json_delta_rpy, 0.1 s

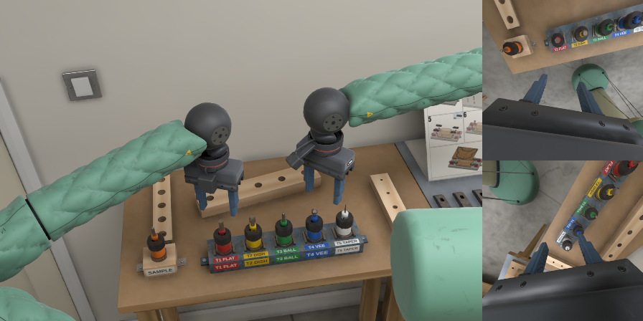R 601 -66 252, 0 0 -100, 84 55 0, 58. L 645 156 252, 0 0 -100, -61 -79 0, 58. Base. Camera -167 324 1041, 75 -21 -63, -32 -95 -7

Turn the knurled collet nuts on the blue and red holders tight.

{"done": true}
